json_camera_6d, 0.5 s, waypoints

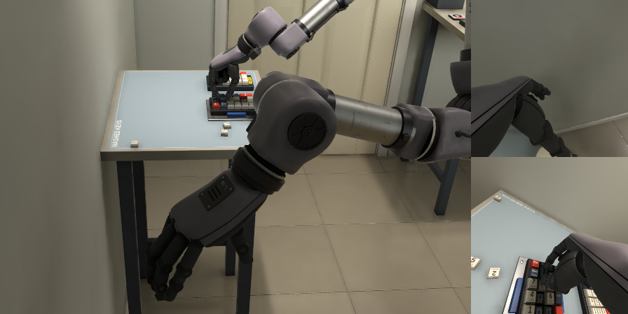R -32 -168 1545, -3 86 51, -97 -16 21, 2, tips 14 35 124, 22 59 125, 5 45 63, -12 43 55, -28 40 51. L -42 135 722, -3 86 51, 94 -15 32, 96, tips 15 12 123, 26 -105 124, 5 -106 125, -16 -106 122, -40 -102 103. Base. Camera 700, 4 -86 -51
{"right": {"position": [-0.032, -0.168, 1.545], "rotation": [-0.259, 0.484, -0.836, -0.965, -0.160, 0.206], "gripper": 0.002, "thumb": [0.014, 0.035, 0.124], "index": [0.022, 0.059, 0.125], "middle": [0.005, 0.045, 0.063], "ring": [-0.012, 0.043, 0.055], "little": [-0.028, 0.040, 0.051]}, "left": {"position": [-0.042, 0.135, 0.722], "rotation": [-0.348, -0.489, 0.800, 0.937, -0.150, 0.316], "gripper": 0.096, "thumb": [0.015, 0.012, 0.123], "index": [0.026, -0.105, 0.124], "middle": [0.005, -0.106, 0.125], "ring": [-0.016, -0.106, 0.122], "little": [-0.040, -0.102, 0.103]}, "base": [0.000, 0.000, 0.000]}

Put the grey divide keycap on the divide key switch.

{"right": {"position": [-0.032, -0.164, 1.548], "rotation": [-0.260, 0.484, -0.836, -0.965, -0.161, 0.207], "gripper": 0.004, "thumb": [0.014, 0.034, 0.124], "index": [0.022, 0.060, 0.125], "middle": [0.005, 0.045, 0.063], "ring": [-0.012, 0.043, 0.056], "little": [-0.027, 0.040, 0.051]}, "left": {"position": [-0.042, 0.135, 0.722], "rotation": [-0.348, -0.489, 0.800, 0.937, -0.150, 0.316], "gripper": 0.096, "thumb": [0.015, 0.012, 0.123], "index": [0.026, -0.105, 0.124], "middle": [0.005, -0.106, 0.125], "ring": [-0.016, -0.106, 0.122], "little": [-0.040, -0.102, 0.103]}, "base": [0.000, 0.000, 0.000]}
